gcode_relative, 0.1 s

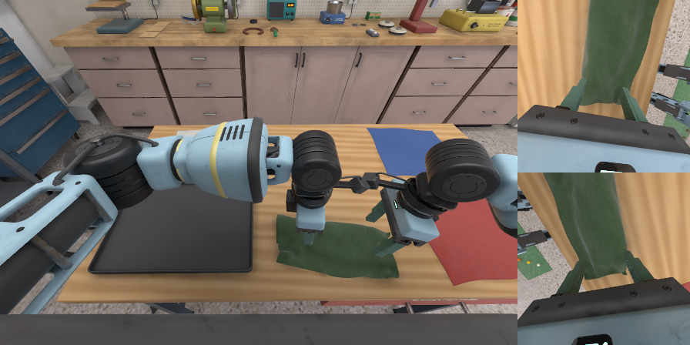R 358 -260 937, -2 13 -99, 98 -19 -4, 71. L 379 -113 937, -1 -14 -99, -98 18 -2, 61. Base. Head 0 49. Camera 169 0 1357, 66 0 -75, 0 -100 0

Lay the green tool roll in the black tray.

T1 G91 G1 X3.8 Y1.1 Z-3.7
T2 G91 G1 X4.0 Y-2.4 Z-3.2 A-0.4 B-0.5 C0.0 S63.7
